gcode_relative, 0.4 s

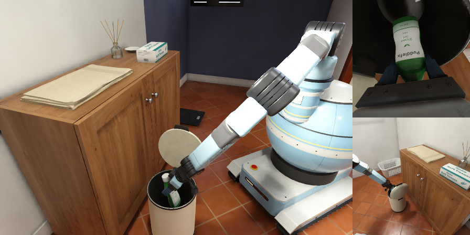R 862 -73 351, 33 -42 -85, 79 61 0, 66. Camera 1135 608 1185, -36 -78 -51, -91 43 -1

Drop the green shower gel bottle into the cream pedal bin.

G91 G1 X-0.1 Y0.0 Z-0.7 A0.0 B0.0 C0.0 S94.0
